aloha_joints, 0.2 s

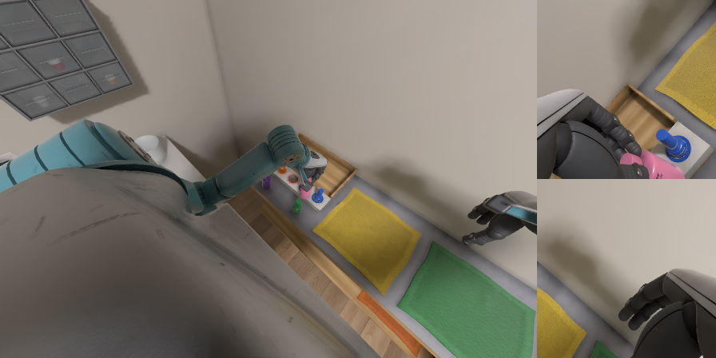R joints 109 42 -108 121 -123 73 -92, 482 -148 237, 0 0 -100, 100 -2 0, 50, tips 15 14 124, 21 79 125, 4 79 125. L joints 14 22 -17 129 16 -93 20, 424 190 116, 0 0 -100, -99 17 0, 10, tips 16 -34 125, 21 -58 125, 4 -59 126. Torso joints 363. Base. Camera 101 52 583, 41 41 -82, 71 -71 0
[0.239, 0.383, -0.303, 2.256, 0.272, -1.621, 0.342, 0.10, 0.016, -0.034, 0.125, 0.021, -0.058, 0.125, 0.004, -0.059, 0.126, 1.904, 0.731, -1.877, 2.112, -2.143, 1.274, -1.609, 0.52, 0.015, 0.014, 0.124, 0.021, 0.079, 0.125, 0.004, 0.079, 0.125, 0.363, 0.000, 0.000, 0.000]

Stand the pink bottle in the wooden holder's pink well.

[0.252, 0.456, -0.193, 2.176, 0.396, -1.553, 0.269, 0.00, 0.016, -0.045, 0.121, 0.020, -0.052, 0.123, 0.005, -0.053, 0.124, 1.905, 0.731, -1.876, 2.112, -2.143, 1.275, -1.609, 0.52, 0.015, 0.014, 0.124, 0.021, 0.079, 0.125, 0.004, 0.079, 0.125, 0.363, 0.000, 0.000, 0.000]
